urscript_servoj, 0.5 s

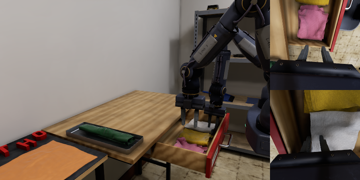R joints -28 58 -23 125 -57 1 -20, 352 -129 722, 7 0 -100, 100 2 7, 27. L joints 6 21 2 120 -32 42 -68, 379 249 876, 0 0 -100, -100 -2 0, 40. Torso joints 490. Base. Camera 147 1035 1219, 52 -82 -24, -85 -53 -3
servoj([-0.4943, 1.0106, -0.4041, 2.1850, -0.9905, 0.0156, -0.3493]) # right
rq_move(192) # right
servoj([0.1098, 0.3707, 0.0405, 2.0938, -0.5591, 0.7323, -1.1879]) # left
rq_move(162) # left
set_torso([0.490])
set_base([0.000, 0.000, 0.0000])

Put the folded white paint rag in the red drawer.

servoj([-0.3697, 0.8996, -0.2387, 2.1990, -1.0411, 0.1940, -0.3494]) # right
servoj([0.1094, 0.3661, 0.0422, 2.0929, -0.5562, 0.7378, -1.1901]) # left
set_torso([0.488])
